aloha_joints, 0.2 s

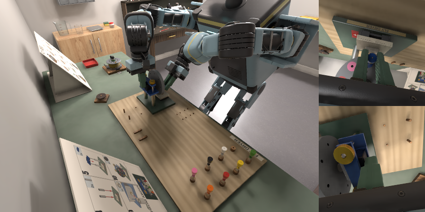R joints 130 10 -98 69 -78 88 -33, 587 -37 135, 1 0 -100, 100 1 1, 0. L joints 132 1 -111 116 52 -87 123, 466 -38 76, 71 0 -71, -1 100 0, 14. Torso joints 384. Base. Camera 856 522 522, -41 -65 -64, -83 55 -3
[2.300, 0.024, -1.944, 2.031, 0.910, -1.520, 2.139, 0.13, 2.265, 0.176, -1.710, 1.196, -1.360, 1.540, -0.579, 0.00, 0.384, 0.000, 0.000, 0.000]

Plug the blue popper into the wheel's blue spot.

[2.300, 0.021, -1.944, 2.037, 0.908, -1.527, 2.146, 0.00, 2.265, 0.176, -1.709, 1.195, -1.358, 1.542, -0.578, 0.00, 0.384, 0.000, 0.000, 0.000]
